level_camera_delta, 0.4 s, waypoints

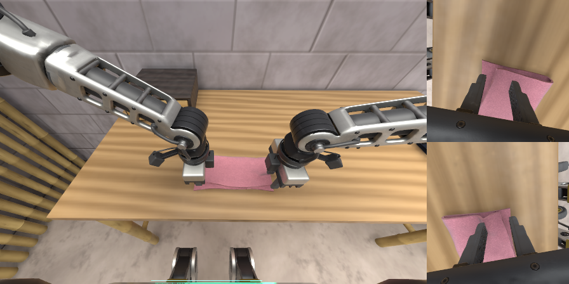R 177 385 202, 0 100 8, 1 8 -100, 35. L -43 384 211, 1 100 9, -1 -9 100, 36. Base. Head 0 48. Camera 1235, 0 74 67, 100 0 0

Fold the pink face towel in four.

R500529499496500500496 L494529506496500500496 B500500500
